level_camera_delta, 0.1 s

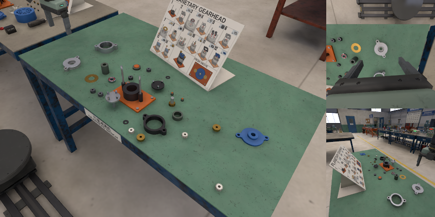R -427 491 968, 0 100 0, -81 0 58, 104. Base. Camera 1509, 2 71 71, 100 -3 0

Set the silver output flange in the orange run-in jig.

R505526509500500499500
